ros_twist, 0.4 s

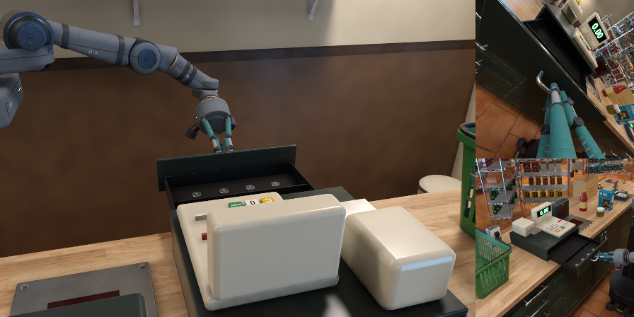R 660 -74 968, -2 -91 -42, 0 -42 91, 17. Camera 385 -1090 1469, 26 87 -43, 96 -28 1

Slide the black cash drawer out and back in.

twist: {linear: {x: 0.002, y: -0.052, z: 0.000}, angular: {x: 0.00, y: 0.00, z: 0.00}}
gripper: {position: 0.000}
